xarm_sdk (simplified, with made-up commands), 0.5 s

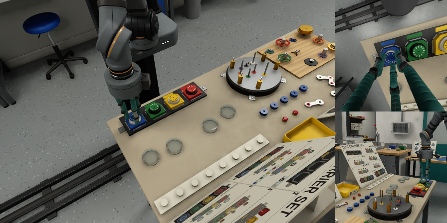R 426 -182 43, -5 -3 -100, -46 89 0, 32. Base. Camera 906 -279 616, -58 27 -77, 51 86 -8
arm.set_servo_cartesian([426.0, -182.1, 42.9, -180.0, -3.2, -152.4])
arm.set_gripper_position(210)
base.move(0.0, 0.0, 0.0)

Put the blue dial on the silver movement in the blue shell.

arm.set_servo_cartesian([426.2, -182.1, 42.9, -180.0, -3.3, -152.4])
arm.set_gripper_position(309)
base.move(0.0, 0.2, 0.0)
